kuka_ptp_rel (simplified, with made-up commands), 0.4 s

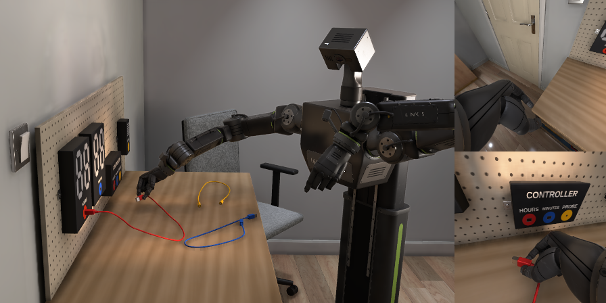R joints 15 76 -28 102 35 -52 116, 537 -472 60, 51 30 -81, 40 -91 -9, 2, tips 13 29 104, 13 49 105, 5 38 54, -8 35 48, -18 35 44. L joints -2 113 17 133 99 -54 91, 419 233 281, 1 -55 -84, -87 -41 26, 13, tips 12 -21 104, 13 -57 105, 6 -36 62, -8 -34 55, -18 -32 50. Torso joints 678. Base. Camera 1252 1103 654, -54 -80 -24, -83 56 3

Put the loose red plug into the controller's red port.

R: PTP_REL {A1 3.73, A2 -1.61, A3 2.43, A4 -4.61, A5 14.03, A6 -6.50, A7 -0.48}
R: GRIP(0.3)
L: GRIP(12.7)
